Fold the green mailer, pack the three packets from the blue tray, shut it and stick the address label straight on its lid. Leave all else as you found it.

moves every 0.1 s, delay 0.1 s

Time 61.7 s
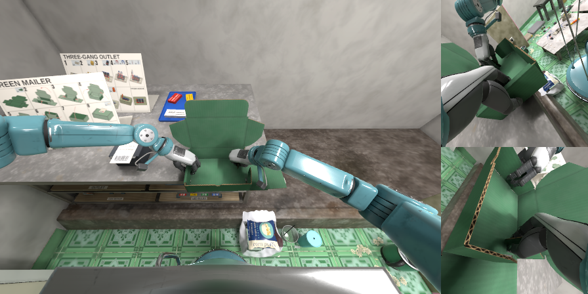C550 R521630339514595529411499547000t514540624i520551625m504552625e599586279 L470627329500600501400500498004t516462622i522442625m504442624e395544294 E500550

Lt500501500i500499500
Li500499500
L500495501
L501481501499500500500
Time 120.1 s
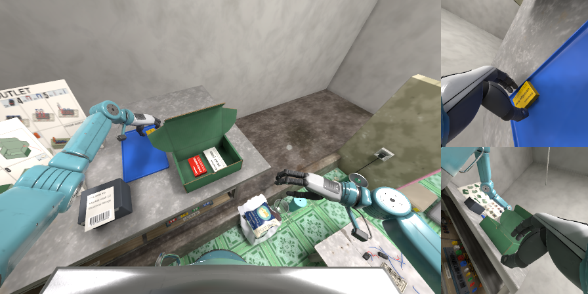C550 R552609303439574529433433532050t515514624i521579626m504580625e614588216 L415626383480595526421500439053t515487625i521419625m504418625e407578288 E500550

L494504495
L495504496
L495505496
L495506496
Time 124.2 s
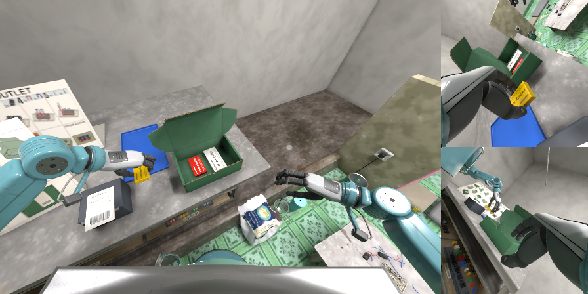C550 R552609303439574529433433531050t515514624i521579626m504580625e614588216 L438606317487597522412499453039t514481624i521428626m504427625e378577241 E500550

L559500523500503499500e544531551
L556500525501502500500
L554501527502501501500
L553501529503500501500
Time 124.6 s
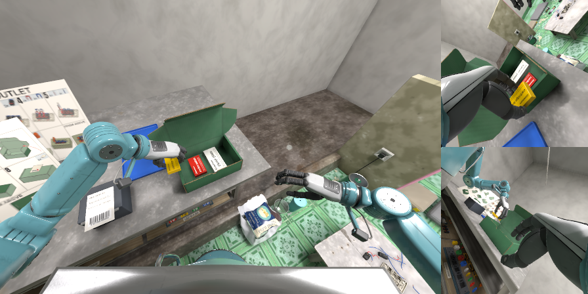C550 R552609303439574529433433532050t515514624i521579626m504580625e614588216 L459606325488597523410499456039t514481624i521428626m504427625e395590263 E500550

L553501529503500500500
L552501528503500500500
L550503527503500501500
L543513524503500501500t502489498
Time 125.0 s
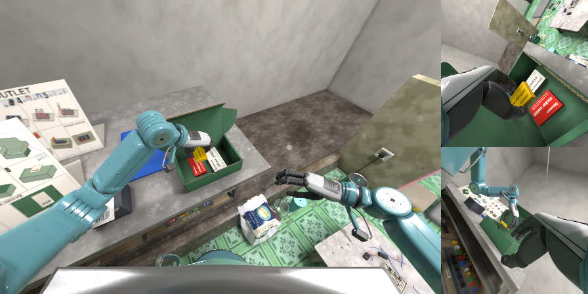C550 R552609303439574529433433532050t515514624i521579626m504580625e614588216 L484607339486595527410499456039t514481624i521428626m504427625e415593278 E500550

L532524518503500500500
L516533510
L504537503
L499533500
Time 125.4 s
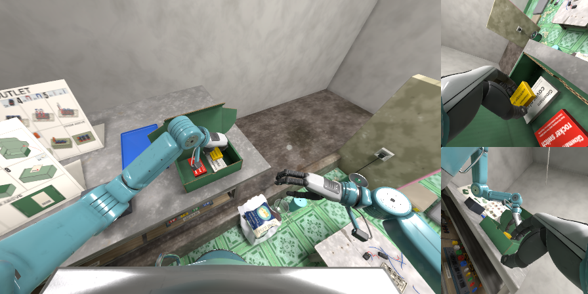C551 R552609303439574529433433532050t515514624i521579626m504580625e614588216 L495615345485594529410499456039t515481624i521427626m504427625e427594282 E500550

L499524500
L499513500
L499505500
hold
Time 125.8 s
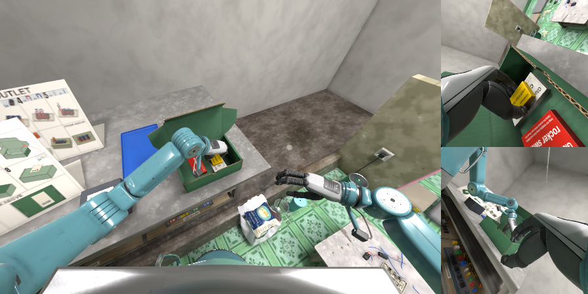C550 R552609303439574529433433532050t515514624i521579626m504580625e614588216 L496625345486594530410500456039t515481624i521427626m504427625e427597278 E500550

hold
Lt500495499i500504499m500502499
L499500500t500501500i500501500m500501500
Li500499500m500499500
L499499500t500501500i500498500m500498500
L500499500t500501500i500497500m500497500
L500495500t500503500i500497500m500497500
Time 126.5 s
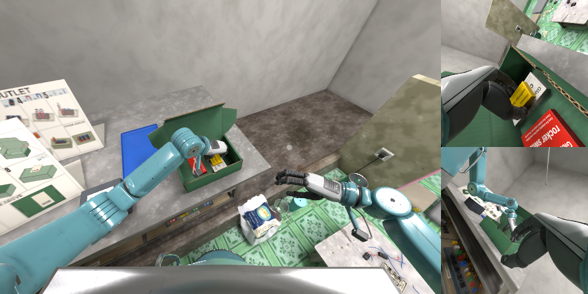C550 R552609303439574529433433532050t515514624i521579626m504580625e614588216 L495625345486594529410500456042t515483624i521426626m503425625e426597278 E500550

L501479500t500504500i500495500m500496500
L498462499t500502500
L488456493499500500500
L475461485498500500500m501499500
